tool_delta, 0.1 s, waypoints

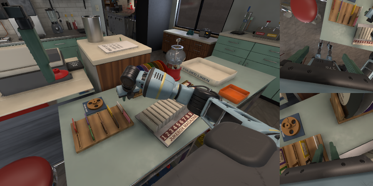R -77 450 522, -17 92 36, 90 0 43, 22. L -192 89 130, 0 100 0, 85 0 53, 110. Base. Head -32 38. Camera 554, 0 62 79, 100 0 0

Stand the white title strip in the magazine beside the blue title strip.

R504458522504500490500 L500500500500500500500 B500500500 E502499
